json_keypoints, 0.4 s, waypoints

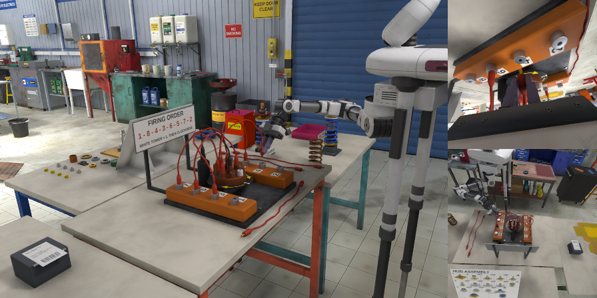R 655 223 149, 6 61 -79, -99 11 0, 16. Base. Camera -292 1429 662, 67 -68 -31, -72 -69 -4
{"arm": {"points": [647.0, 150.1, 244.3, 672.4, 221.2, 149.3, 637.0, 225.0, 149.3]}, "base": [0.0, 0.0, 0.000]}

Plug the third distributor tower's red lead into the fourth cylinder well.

{"arm": {"points": [642.8, 151.4, 222.7, 661.1, 223.6, 128.1, 641.2, 225.7, 128.0]}, "base": [-0.1, 0.1, 0.000]}
